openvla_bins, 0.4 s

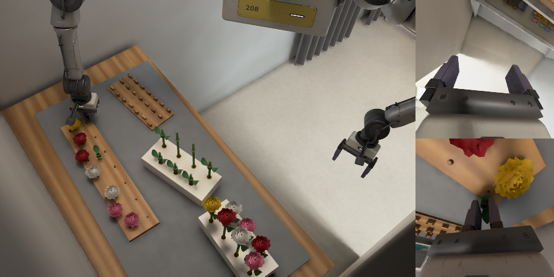R -445 -89 1528, -2 53 84, -100 -7 2, 17. L 471 83 1350, -23 73 65, -79 -53 31, 94. Base. Camera 2131, 2 -54 -84

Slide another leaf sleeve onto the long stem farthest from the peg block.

168 120 77 129 115 108 31 128 128 128 128 128 128 255 128 128 128
